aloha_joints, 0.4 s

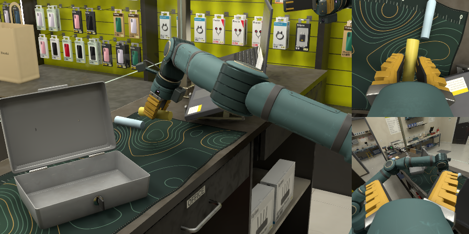R joints -9 -20 -10 129 70 53 76, 398 -128 372, 49 87 -11, 87 -50 -5, 87. L joints 4 68 56 59 93 -71 49, 758 7 83, 44 1 -90, 3 -100 0, 22. Torso joints 143. Camera 47 1029 504, 50 -80 -33, -85 -52 -2
[0.078, 1.189, 0.972, 1.023, 1.631, -1.247, 0.863, 0.26, -0.154, -0.349, -0.181, 2.246, 1.225, 0.933, 1.322, 1.00, 0.143]

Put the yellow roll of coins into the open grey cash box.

[0.305, 0.963, 1.017, 1.414, 1.678, -1.235, 1.041, 0.08, -0.154, -0.350, -0.181, 2.247, 1.225, 0.932, 1.323, 1.00, 0.143]
